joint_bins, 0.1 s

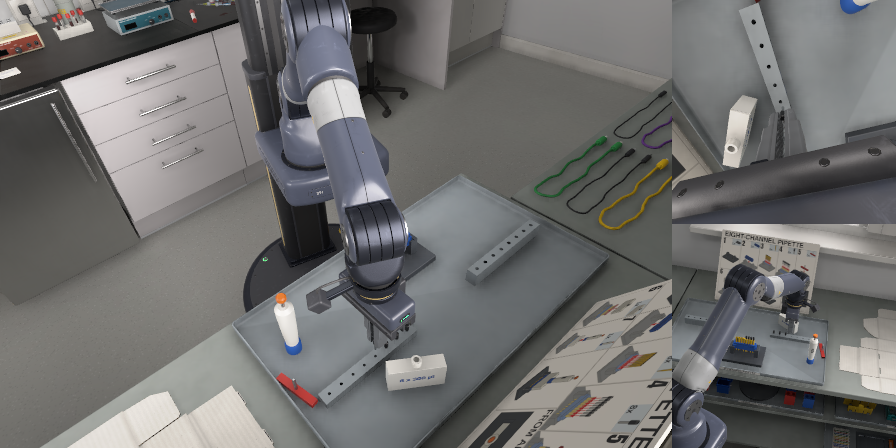R joints 12 56 55 0 69 -117, 637 -118 65, 0 0 -100, -97 -26 0, 6. Torso joints 429. Base. Camera 990 -292 669, -69 25 -68, 41 91 -8

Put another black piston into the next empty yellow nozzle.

126 117 139 128 128 130 0 128 128 128 128
